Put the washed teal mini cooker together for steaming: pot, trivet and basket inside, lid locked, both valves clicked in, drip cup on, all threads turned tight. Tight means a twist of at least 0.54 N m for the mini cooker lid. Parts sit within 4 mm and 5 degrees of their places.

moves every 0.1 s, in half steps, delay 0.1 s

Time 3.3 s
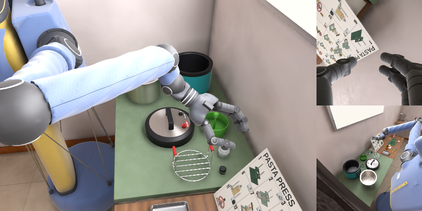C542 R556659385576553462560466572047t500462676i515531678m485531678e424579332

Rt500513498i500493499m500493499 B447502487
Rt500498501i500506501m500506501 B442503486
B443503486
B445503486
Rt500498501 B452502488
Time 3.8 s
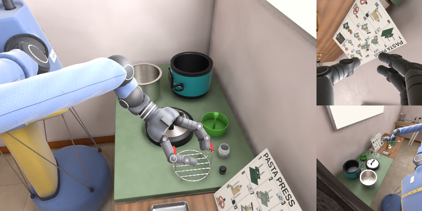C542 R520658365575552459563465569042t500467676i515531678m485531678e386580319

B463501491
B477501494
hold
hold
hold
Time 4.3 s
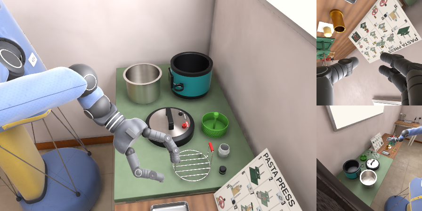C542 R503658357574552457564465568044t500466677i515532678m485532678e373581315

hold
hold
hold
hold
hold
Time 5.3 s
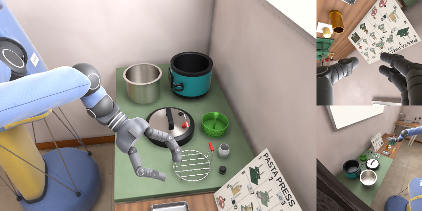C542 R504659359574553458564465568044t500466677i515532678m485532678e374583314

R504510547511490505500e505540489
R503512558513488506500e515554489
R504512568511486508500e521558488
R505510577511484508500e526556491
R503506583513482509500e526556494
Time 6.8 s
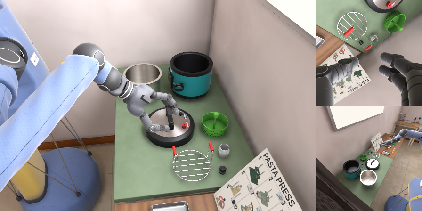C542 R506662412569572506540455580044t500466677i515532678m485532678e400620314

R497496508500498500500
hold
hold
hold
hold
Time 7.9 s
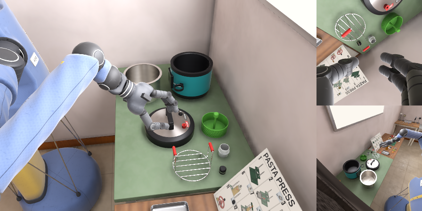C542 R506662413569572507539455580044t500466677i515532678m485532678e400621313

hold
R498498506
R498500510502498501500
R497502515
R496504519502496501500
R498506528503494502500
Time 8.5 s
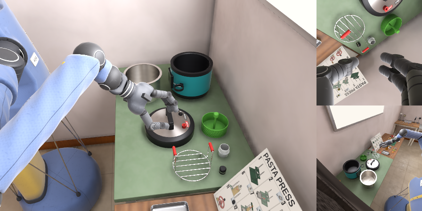C542 R506663415568572509538454580044t500466677i515532678m485532678e401622314

R499506533503494502500
R498508538502492504500
R496510544504490505500
R496510548504490505500
R494510554504488505500
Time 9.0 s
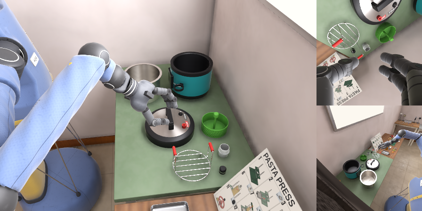C542 R506666424565574516534453581044t500466677i515532678m485532678e409627317

R495512560504486505500
R494510564504484505500
R491508569505484506500
R487508574505482506500e527490514
R487508578504482505500e529480515
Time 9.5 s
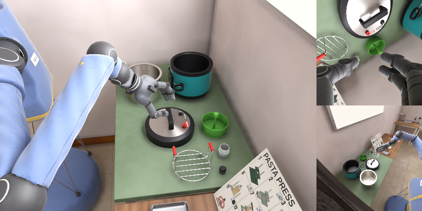C542 R504670442558577528525451584044t500466677i515533678m485533678e421634323

R481506594504476505500e538486522
R477506606503472507500e557498537
R478504597501476506500e554500535
R477502586501478506500e546500532
R472498585501476506500e546500535
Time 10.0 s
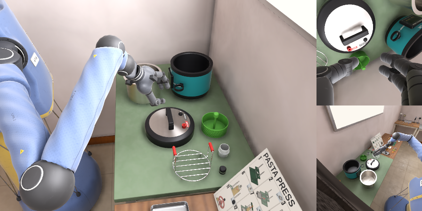C542 R500672465547579539510451586044t500466677i515532678m485533678e437633333

R469498586499474504500e547492538
R468496585498474503500e549490542
R466494584497474505500e550484544
R463496581495474504500e548478546
R461494577496476502500
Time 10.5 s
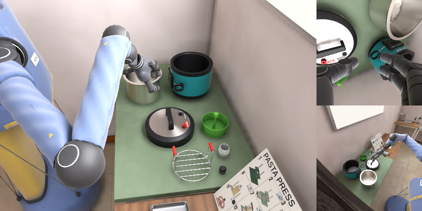C542 R492672488533582547491453588044t500466677i515533678m485533678e454629348

R458494571493476503500e544474548
R459492566492476501500e542460551
R458492563492476501500e539462549
R459494559492476501500e533458550
R461496553490478500500e532456549
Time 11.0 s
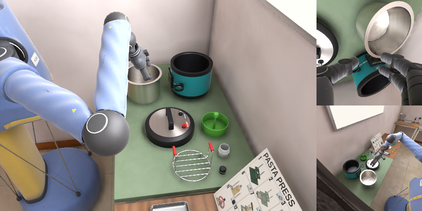C542 R481671507521585548472459587044t500466677i515533678m485533678e467618364

R460496547490478500500e528458551
R460496543488478499500e526456550
R462496537488480499500e520450548
R465496532488482499500e517452546
R469498527487484498500e516454543
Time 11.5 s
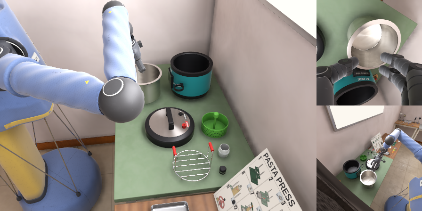C542 R471671519513590541455468583044t500466677i515533678m485533678e475604380

R471498524487484498500e513454544
R471498521488486499500e509456540
R476500517490488498500e505458535
R479500512490488498500e502460536
R480498511490490498500e502462533
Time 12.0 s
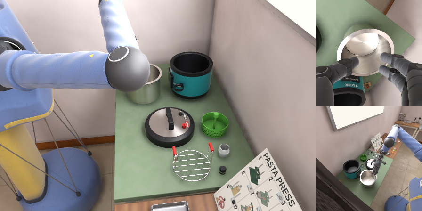C542 R464672524510594533443478579044t500466677i515533678m485533678e478590393

R481498509490490498500e501466530
R484498506490492498500e500470524
R487498505491494499500e500474522
R489498505494494498500e497478515
R491498503494494498500e498482513
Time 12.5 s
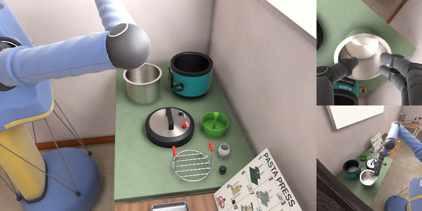C542 R460672525509596525436486576044t500466677i515533678m485533678e478580401

R492498501e497488508
R493498503496498499500e499490504
Re499494502
hold
hold
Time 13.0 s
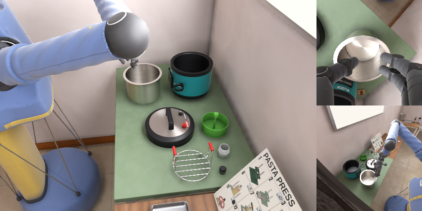C542 R459673526509597522434490575044t500466677i515533678m485533678e477577404

hold
R498496503
R495498507498498499500
R493498510497496498500
R491500513497496498500
R490500515497496498500e501486520
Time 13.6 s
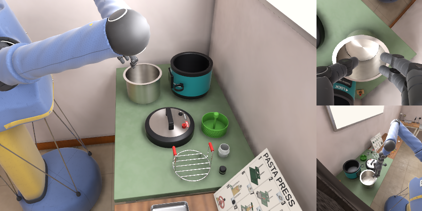C542 R458673527510597520433491573044t500466677i515533678m485533678e478576407

R487500515495494497500e499480529
R485500519493492495500e499476536
R484502523493492495500e499476540
R483502525493492495500e497474547
R483504525492492494500e498472552
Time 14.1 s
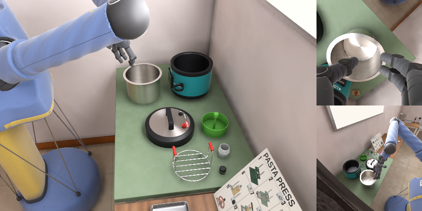C542 R455674532512598515428498569044t500466677i515533678m485533678e477568419

R483504525490490493500e496470558
R481506523490490493500e492466558
R481506523490490493500e488466562
R481506523489490492500e486466569
R483506525489490492500e482464571
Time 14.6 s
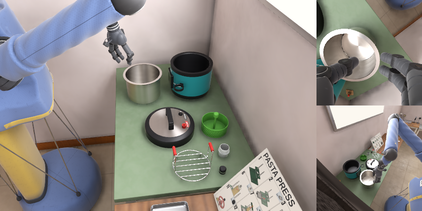C542 R451676539517598507422509561044t500466677i515533678m485533678e475557438

R482508522487490491500e480464571
R483508520487490491500e478466570
R485508519489490492500e473466567
R486508517489490492500e470466567
R487508515488490489500e470470567
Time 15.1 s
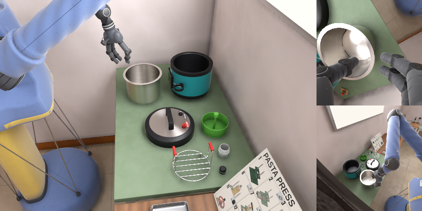C542 R448679543525597497417523552044t500466677i515533678m485533678e467546459

R488508514488492489500e470474567
R489506512489492492500e469474561
R492506511489492492500e469476559
R493506510490494490500e468480556
R493506507491494491500e469484551
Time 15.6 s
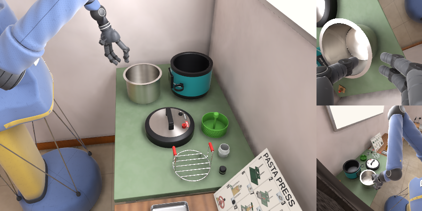C542 R446681546534594489416535542044t500466677i515533678m485533678e458539477

R494504505491494491500e472486547
R497504505493496493500e474488541
R497504505493496495500
R497502505493496495500e482494529
R498502503496498495500
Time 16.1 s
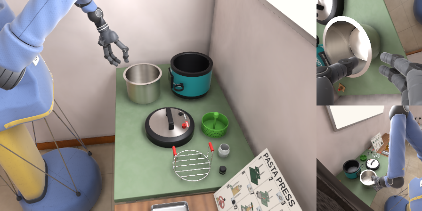C542 R446683547539591484417542536044t500466677i515533678m485533678e451535488

R498500503496498495500
Re492496511
hold
hold
hold
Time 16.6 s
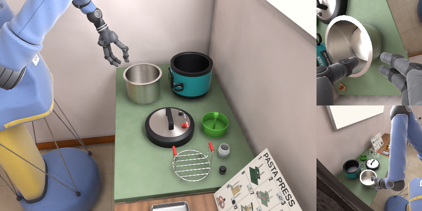C542 R446683547541589483417545534044t500466677i515533678m485533678e449534491

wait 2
R502510501
R507522497t500504500i500496500m500496500
R512532496t500505500i500495500m500495500
R515538496497498500500t500505500
R515540496t500501500i500499500m500499500
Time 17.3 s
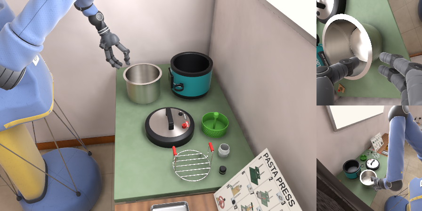C542 R448689547541589483417545534037t500470677i515529678m485529678e453540493

R515534496500500500500t500508498i500494499m500494499e517526507
R511526495t500502500i500497500m500497500
R505518496t500508498i500494499m500494499
R501508498t500498501i500500501m500500501
hold
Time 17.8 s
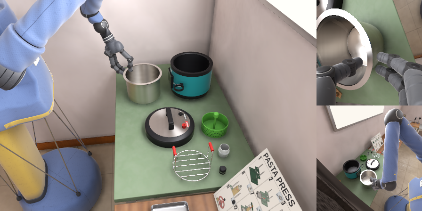C542 R452697545541590482417545533025t500477675i515524677m485524677e456544494

R497498500
Ri500501500m500501500
hold
hold
R499498502
hold
hold
R497498500
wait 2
Rt500505500i500495500m500495500
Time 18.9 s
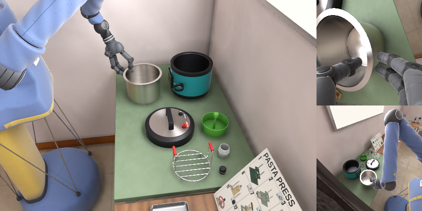C542 R452697545541590482417545533030t500473677i515525678m485525678e456544494

hold
Rt500505500i500495500m500495500
Rt500505500i500495500m500495500
Rt500505500i500495500m500495500
Rt500505500i500495500m500495500
Rt500505500i500495500m500495500
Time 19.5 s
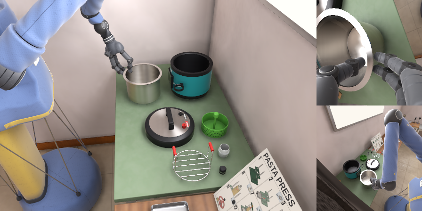C542 R452697545541590482417545533013t500482677i515517678m485517678e456544494

Rt500505500i500495500m500495500
Rt500505500i500495500m500495500
Rt500500499i500495500m500495500
Rt500499500i500495500m500495500
Rt500508497i500496498m500496498
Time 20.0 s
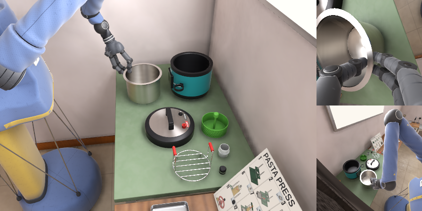C542 R452697545541590482417544533004t500484677i515510679m485510679e456544494

Rt500522491i500487494m500487494
Rt500532482i500479488m500479488
R497498500t500533480i500476487m500476487
Ri500476487m500475487
Rt500532481
hold
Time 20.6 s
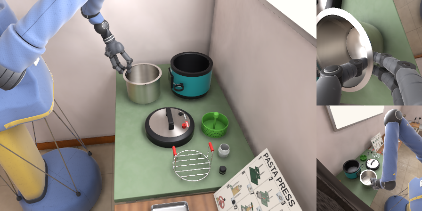C542 R452697545540590483417544534000t500488676i515509677m485510678e456545493

hold
R499482502
R497464500
R497440498500498497500
R497418498500496497500e469446461
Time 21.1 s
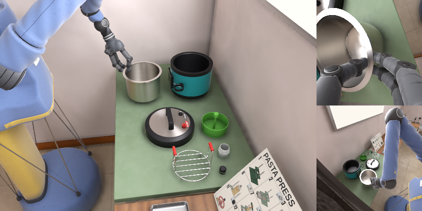C542 R452691545540590483416543533000t500488676i515509677m485510678e455540488

R500402497498492496500e462436449
R501388496498490496500e460434438
R507386493500488497500e461438426
R516390491500486497500e461444424
R525392493498484496500e463452423
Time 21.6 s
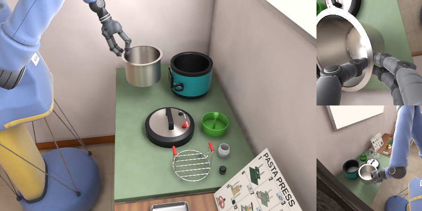C542 R454663543541590488413543524000t500488676i515509677m485510678e445523468

R532394493498484496500e468460424
R545402495498484496500e474470426
R558412494498482496500e482480431
R574424495500482497500e493492437
R586440499501482496500e503502446
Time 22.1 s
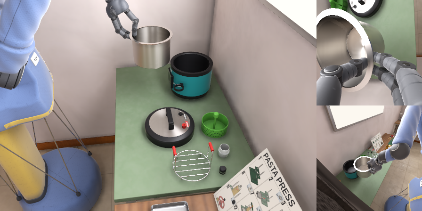C542 R469638541542591495410542509000t500488676i515509677m485510678e439516446

R598458500499482494500e513512458
R602474501499482494500e521520466
R603486503501484496500e528524473
R601494505501486496500e531528480
R601506505502486494500e534532490
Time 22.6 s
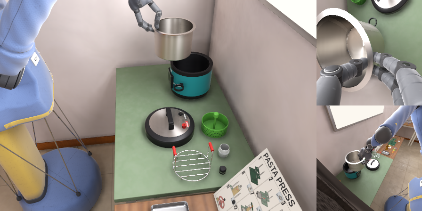C542 R498632541541591502409541495000t500488676i515509677m485510678e446522437

R597520504502488494500e538536495
R577534505502490494500e539536500
R553544505502494494500e535534505
R524540504501496496500e528528505
R505530503e519520504
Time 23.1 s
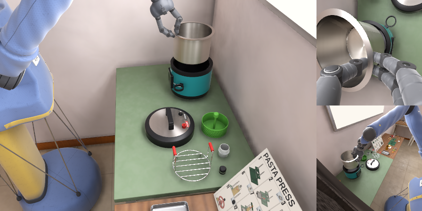C542 R517643541541591505410541488000t500488676i515509677m485510678e454530436

R493514503
hold
R496494502502500494500
hold
R496496502499500494500
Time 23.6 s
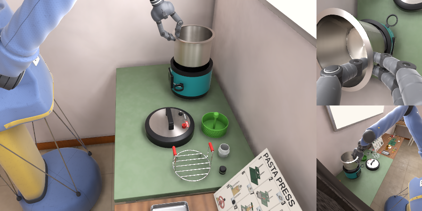C542 R517645541542590506410543488000t500488676i515509677m485510678e455531436

hold
R496494502501500496500
R497496500
R496506502501500496500
R497520505
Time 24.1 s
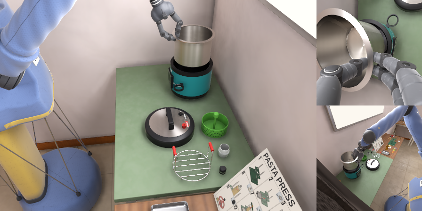C542 R517646541543590506411544488000t500488676i515509677m485510678e456532437

R497536505501498496500
R496550502
R497556500e525530510
R497560500m500474486e524530514
R494562501e527532514
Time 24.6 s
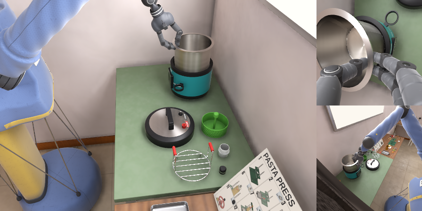C542 R517661542544590506411544487000t500488676i515509677m485510678e462538439

R494560501e527534514
R497556500e525534513
R497550500e525534510
R497536500e524534504
R496522502e524534497
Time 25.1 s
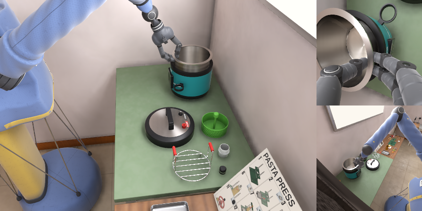C542 R517677542543590506411544487000t500488676i515509677m485510678e468547442

R497514500e523536494
R496512499e522534493
R496506502e514522498
Re506510502
hold
